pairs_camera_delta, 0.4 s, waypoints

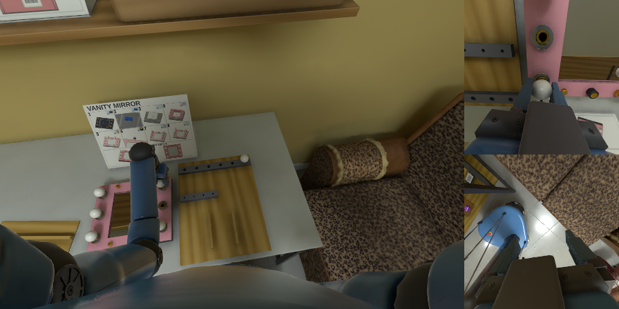R 511 493 595, 0 54 84, 90 37 -24, 94. L -294 118 886, 0 54 84, -100 0 0, 37. Base. Camera 884, 0 -54 -84

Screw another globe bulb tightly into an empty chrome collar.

R: position x=+0 y=+0 z=+0 | L: position x=+0 y=+0 z=+0 rotation rx=+0.0 ry=+0.2 rz=+0.4 grip=-6 | base forward=+0 left=+0 turn_left=+0.0
